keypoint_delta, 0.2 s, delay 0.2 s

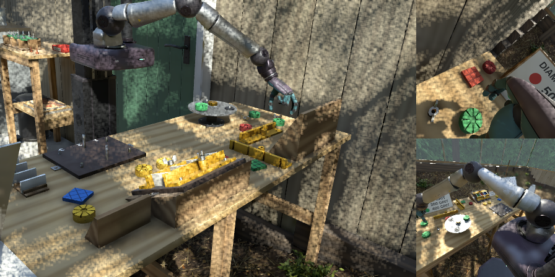R 335 435 1526, 0 100 0, 93 0 -37, 72, tips 15 4 124, 24 90 125, 6 91 125, -10 40 66, -21 39 59. Base. Camera 501, 2 36 93, 100 -7 0

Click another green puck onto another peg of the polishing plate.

R498544498515500494486501506t500509500i500492500m500492500r500500500l500501500 B500500500
